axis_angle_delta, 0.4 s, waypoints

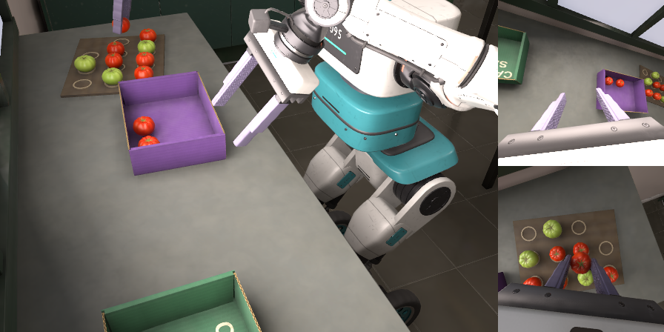R 542 -528 108, 21 -14 -97, -52 -85 1, 49. L 482 222 224, 46 -32 -83, 10 -91 41, 75. Base. Camera 714 852 673, -30 -71 -63, -92 39 0

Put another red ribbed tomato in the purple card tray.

right position: 1.6 14.5 0.2; rotation: 0.11 0.23 0.97 11.3; gripper: 4.7
left position: 0.0 0.0 0.0; gripper: 7.5
base: 0.0 0.0 0.0
